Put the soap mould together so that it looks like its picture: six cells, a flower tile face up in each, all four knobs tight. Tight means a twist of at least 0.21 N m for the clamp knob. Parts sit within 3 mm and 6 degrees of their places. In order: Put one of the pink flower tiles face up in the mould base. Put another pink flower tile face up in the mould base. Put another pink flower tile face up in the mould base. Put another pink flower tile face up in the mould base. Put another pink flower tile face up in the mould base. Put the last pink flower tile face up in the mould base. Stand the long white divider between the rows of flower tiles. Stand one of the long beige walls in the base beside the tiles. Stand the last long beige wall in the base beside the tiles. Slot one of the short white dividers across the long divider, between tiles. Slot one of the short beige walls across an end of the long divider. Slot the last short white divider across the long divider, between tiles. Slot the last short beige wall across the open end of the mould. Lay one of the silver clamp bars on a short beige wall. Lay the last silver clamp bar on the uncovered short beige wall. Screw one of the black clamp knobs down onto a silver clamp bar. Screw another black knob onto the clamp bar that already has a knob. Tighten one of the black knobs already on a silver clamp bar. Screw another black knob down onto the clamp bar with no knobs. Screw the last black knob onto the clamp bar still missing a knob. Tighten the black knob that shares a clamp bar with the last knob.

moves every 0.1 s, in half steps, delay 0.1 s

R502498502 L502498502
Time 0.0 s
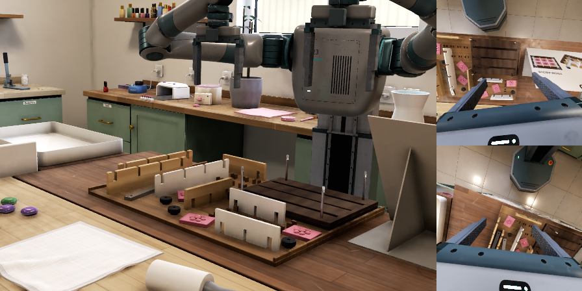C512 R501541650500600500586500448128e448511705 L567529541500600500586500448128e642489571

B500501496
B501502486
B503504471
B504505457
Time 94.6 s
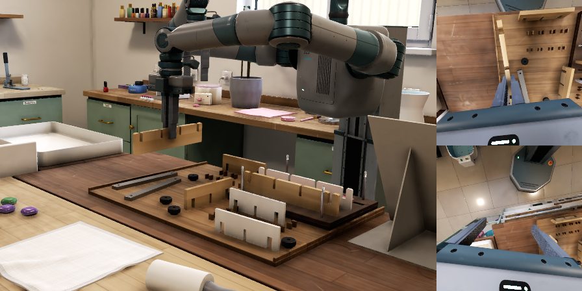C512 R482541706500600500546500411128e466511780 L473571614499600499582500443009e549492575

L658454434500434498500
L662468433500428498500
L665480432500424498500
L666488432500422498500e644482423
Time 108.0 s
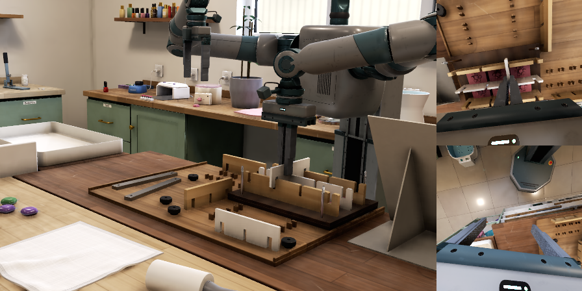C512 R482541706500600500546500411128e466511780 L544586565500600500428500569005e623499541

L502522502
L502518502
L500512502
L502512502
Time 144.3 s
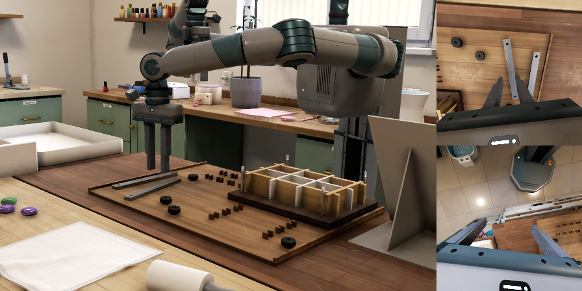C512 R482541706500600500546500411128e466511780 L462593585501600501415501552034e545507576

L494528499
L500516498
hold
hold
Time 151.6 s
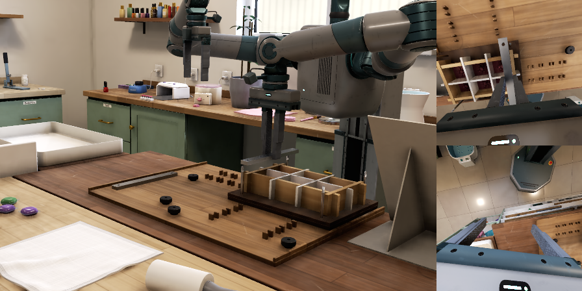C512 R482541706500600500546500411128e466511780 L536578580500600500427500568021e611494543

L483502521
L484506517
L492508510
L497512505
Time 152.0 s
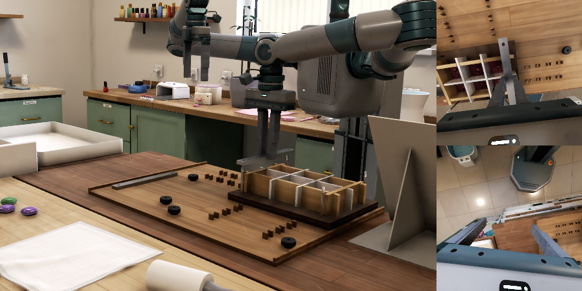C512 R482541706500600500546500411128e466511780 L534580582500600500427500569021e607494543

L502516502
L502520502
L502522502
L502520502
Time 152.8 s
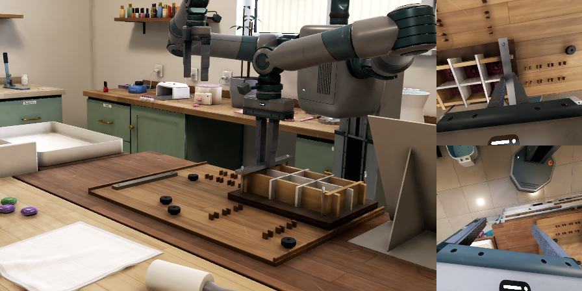C512 R482541706500600500546500411128e466511780 L533585583501600501427500569021e606497543

hold
hold
hold
L502498500495500503500
L502492500492500507500
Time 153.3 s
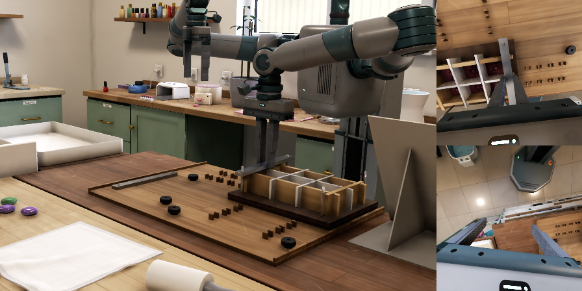C512 R482541706500600500546500411128e466511780 L533585583500600501427500569021e606497543

L502486500
L502482500
L502484500
hold
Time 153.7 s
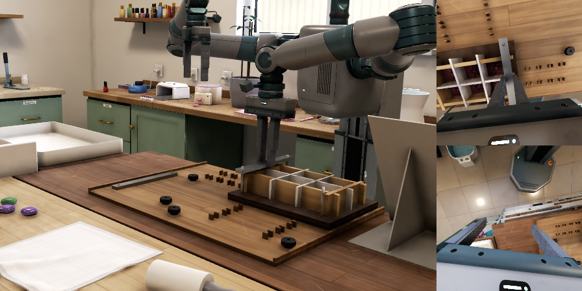C512 R482541706500600500546500411128e466511780 L534584583498600498427500569021e607496543

hold
hold
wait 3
L502500502
L502502502498500502500
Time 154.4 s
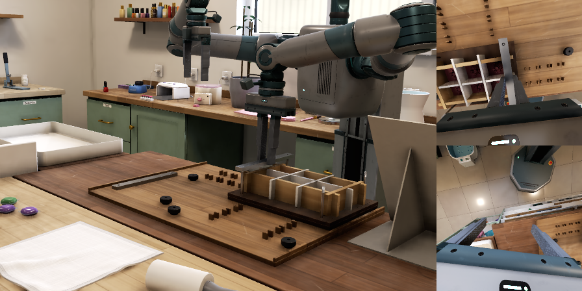C512 R482541706500600500546500411128e466511780 L533583582498600498427500569021e607496543

L502504502
L502504502
hold
L502502500
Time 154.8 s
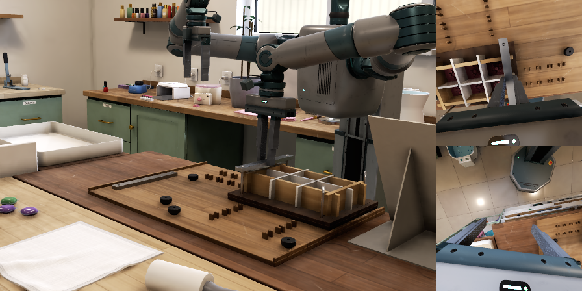C512 R482541706500600500546500411128e466511780 L533584583497600497427500569021e607496543

hold
L504500501
L504500501
L503500503
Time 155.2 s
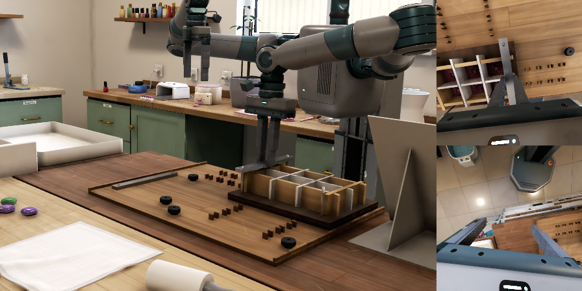C512 R482541706500600500546500411128e466511780 L533584582497600497427500569021e607496543

L502504502e491498502
L502510502e491498502
hold
hold
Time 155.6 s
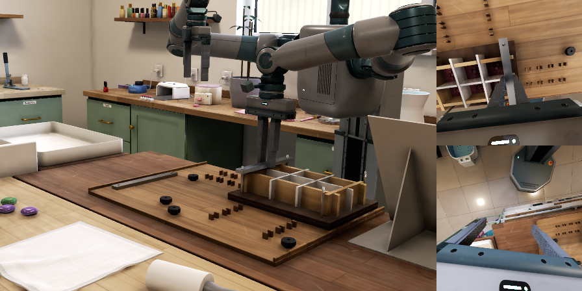C512 R482541706500600500546500411128e466511780 L534585583497600497427500569021e606496543

hold
hold
L502498500500500500515
L502498500500500500512
hold
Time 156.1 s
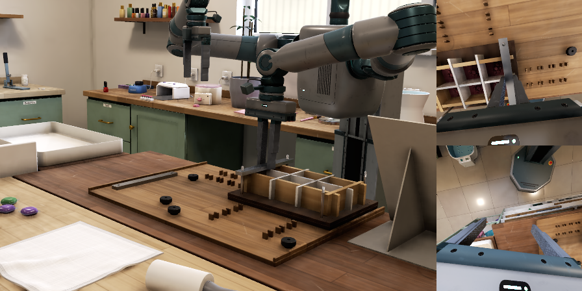C512 R482541706500600500546500411128e466511780 L534586583497600497427500569036e606496543

hold
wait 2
L502490502
L502476502
L491462504
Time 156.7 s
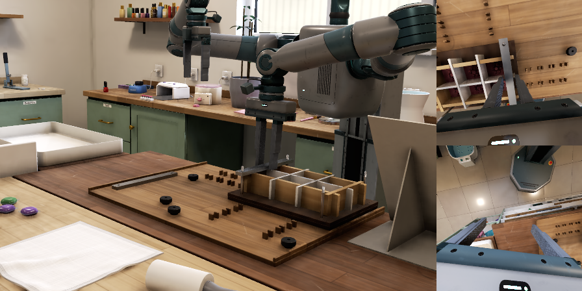C512 R482541706500600500546500411128e466511780 L534585582497600497427500569033e607496543

L476454509
L443456516
L406462526
L373472536502502498500
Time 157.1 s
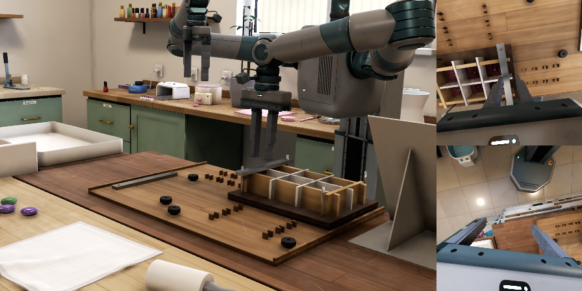C512 R483541706500600500546500411128e466511780 L527578584497600497427500568033e601492545

L351480543e353482554
L341488545502500498500e347488565
L336492546
L338498546502500500500
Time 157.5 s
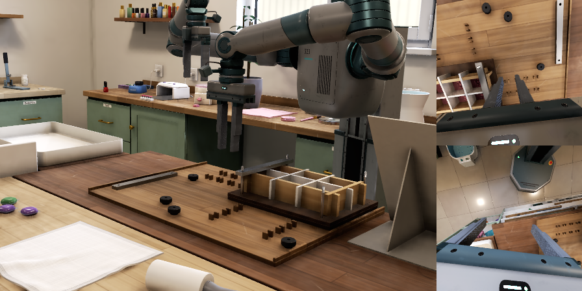C512 R482541706500600500546500411128e466511780 L502576591499600498427501569033e577490554

L338504546502500500500
L338512546
L339522544
L345542542500500500500
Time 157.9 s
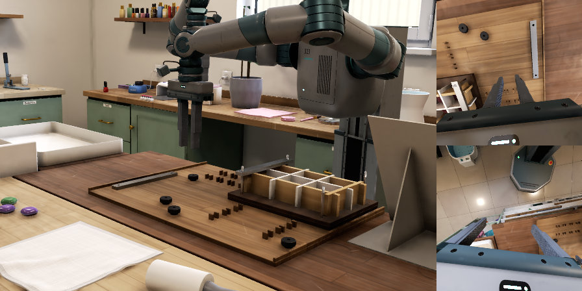C512 R482541706500600500546500411128e466511780 L477577598500600499427501569033e555494568

L358562540
L384580532
L420588521
L453578510499500504500
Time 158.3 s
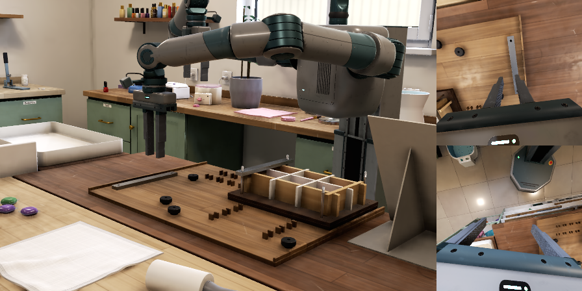C512 R482541706500600500546500411128e466511780 L458587603501600500427501569033e540502582

L479560504
L492538498
hold
L500508498
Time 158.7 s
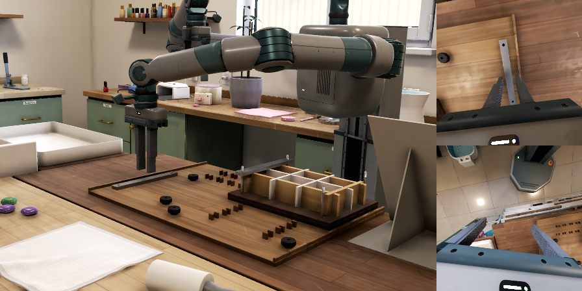C512 R482541706500600500546500411128e466511780 L453596604500600500427500569033e535511588

L502504498
hold
hold
hold
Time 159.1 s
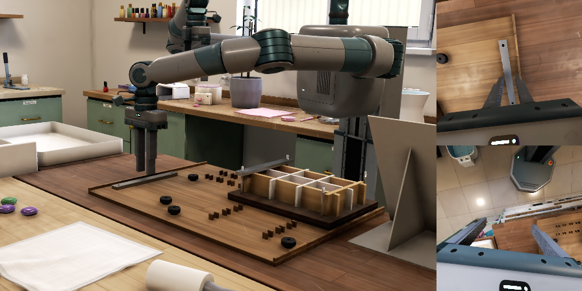C512 R482541706500600500546500411128e466511780 L453597604500600500427500569033e535511588

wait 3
L505496497
hold
hold
L504498499
hold
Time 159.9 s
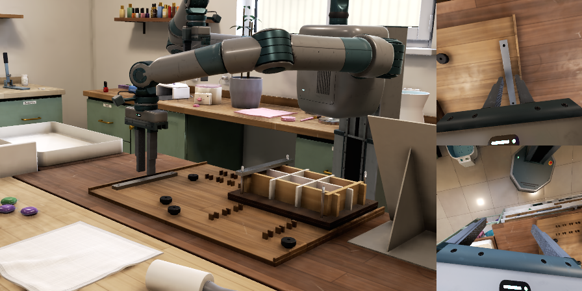C512 R482541706500600500546500411128e466511780 L453597604500600500427500569033e535511588

hold
L504508499
L506518499
L507526497
L504528499
L504524499
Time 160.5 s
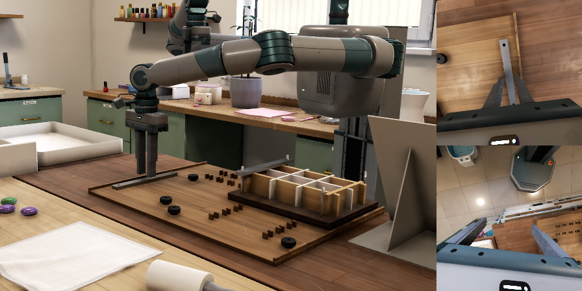C512 R482541706500600500546500411128e466511780 L453600604500600500427500569033e535513587

L502518500
L502510500
hold
hold
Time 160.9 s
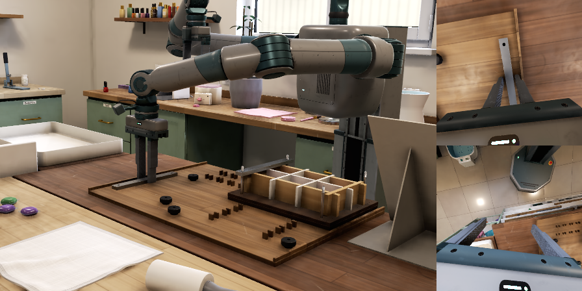C512 R482541706500600500546500411128e466511780 L453603604500600500427500569033e535514588

hold
L504498499500500500467
hold
hold
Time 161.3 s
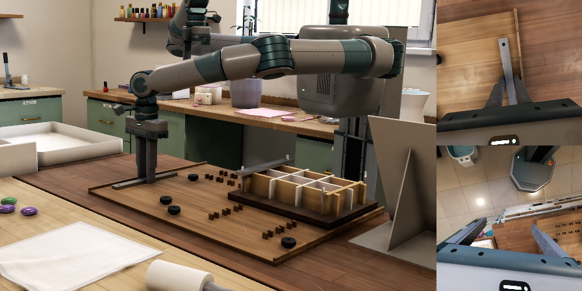C512 R482541706500600500546500411128e466511780 L453603604500600500427500569021e535514588

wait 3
L502496498
L504488499
L504474499
L507450497
L513426495
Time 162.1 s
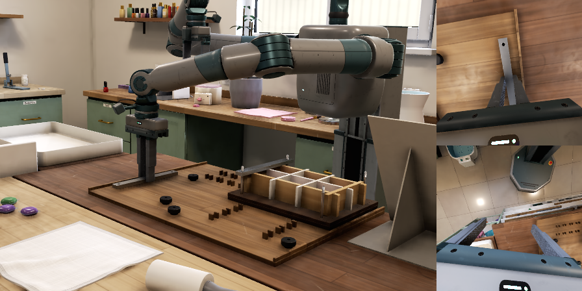C512 R482541706500600500546500411128e466511780 L454602604500600500427500569021e535514587

L530396486e524434475
L550374478
L576366461
L601374451502500498500
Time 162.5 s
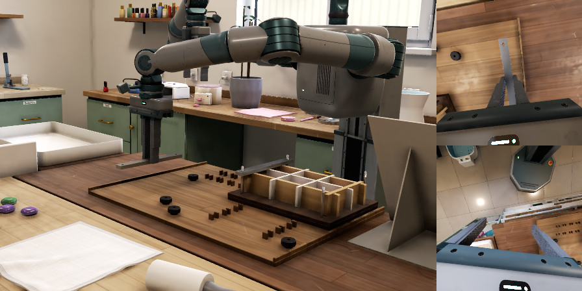C512 R482541706500600500546500411128e466511780 L458586601499600499427500569021e539504583

L622392439
L635412434
L647432428
L651446427
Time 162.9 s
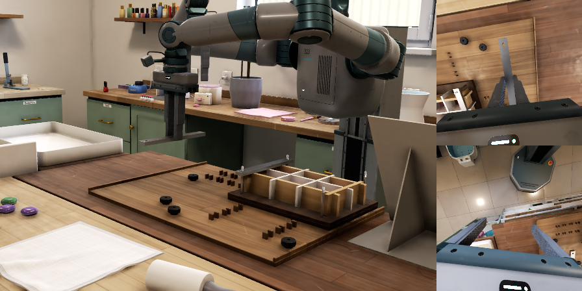C512 R482541706500600500546500411128e466511780 L479568591499600500427499569021e560490565

L656460424e639476418
L658472422e643486425
L658482422e650496431
L660488423e651508439
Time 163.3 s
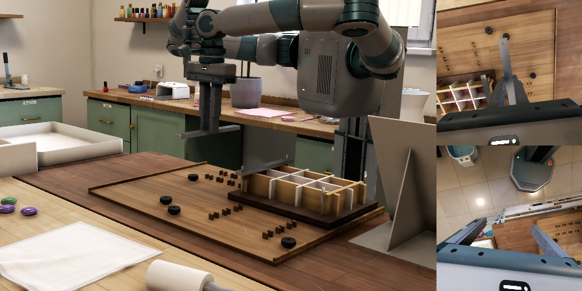C512 R482541706500600500546500411128e466511780 L503563578499600500427499569021e584486552

L658494422e655518446
L658496422e657526455
L660498423e660534463
L660498423e664540473
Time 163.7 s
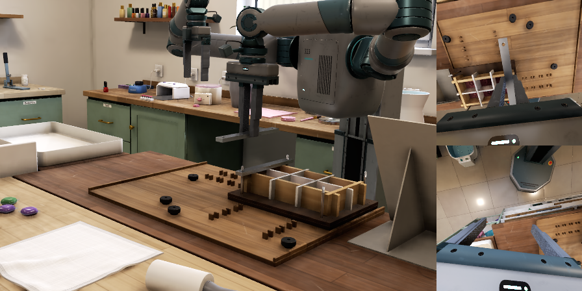C512 R482541706500600500546500411128e466511780 L524562568499600500427499569021e603488545

L660500423e664546483
L658502422e659554492
L658504422e657562502
L656508422e651566511
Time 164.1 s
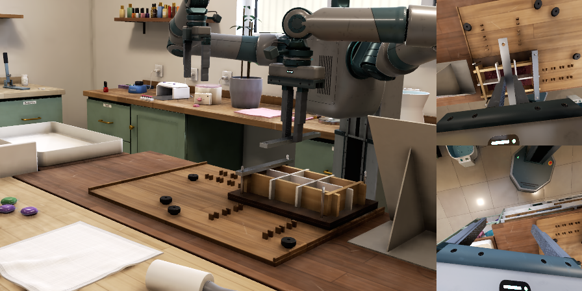C512 R483541706500600500546500411128e466511780 L551562553499600500427499569021e637498542

L651516427
L640524432
L612536449
L578546464
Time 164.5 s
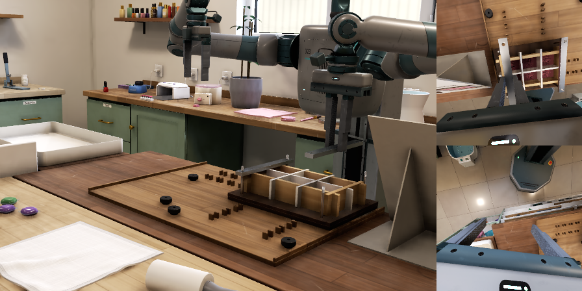C512 R483541706500600500546500411128e466511780 L574566542499600501427499569021e658509545

L543552481
L520550492
L508542500
L504530501
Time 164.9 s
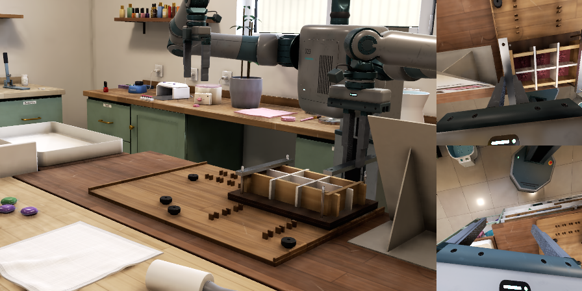C512 R482541706500600500546500411128e466511780 L579574539500600500427500569021e663513547

L503520503
L502512502
L502508502
hold
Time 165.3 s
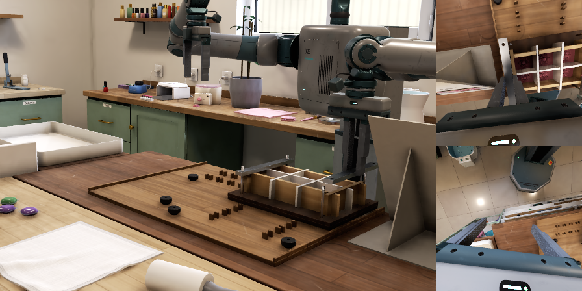C512 R483541706500600500546500411128e466511780 L579577539500600500427500569021e664514547

L500502502
hold
hold
hold
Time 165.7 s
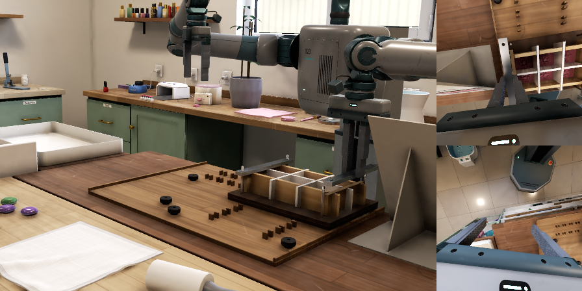C512 R483541706500600500546500411128e466511780 L579578539500600500427500569021e664514547

hold
hold
L501496504
L499496506
hold
L499496506
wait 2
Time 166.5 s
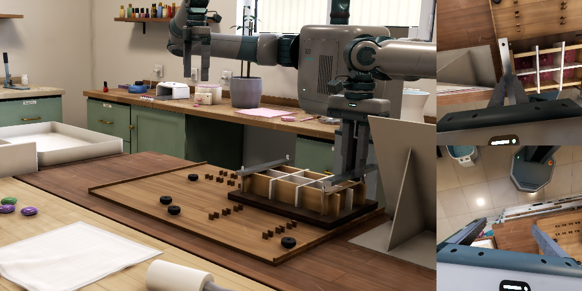C512 R483541706500600500546500411128e466511780 L579578540500600500427500569021e663514547

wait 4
L494498511
L488500518498500500500
L483502521
L486504517
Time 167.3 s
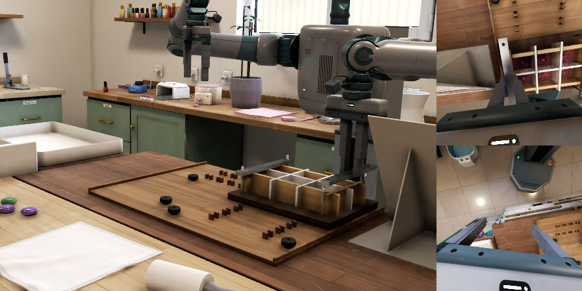C512 R483541706500600500546500411128e466511780 L577579541500600500427500569021e662513546

L491508512
L496512507
L499516504500500502500
L502520502
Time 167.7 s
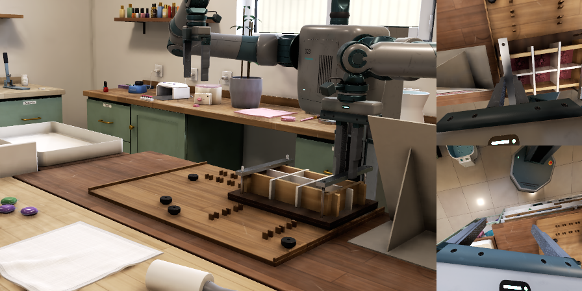C512 R483541706500600500546500411128e466511780 L576581543500600500427500569021e661513546

L502520502
L502518502
L500516502
L502514502
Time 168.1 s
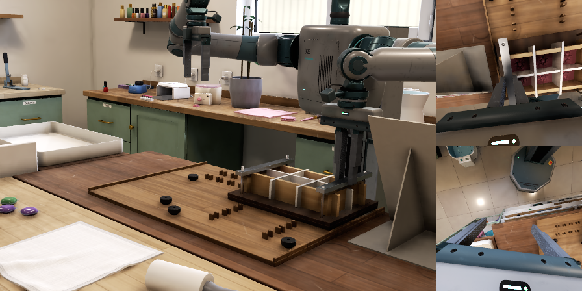C512 R483541706500600500546500411128e466511780 L576584543500600500427500569021e661513546

L502510502
hold
hold
hold
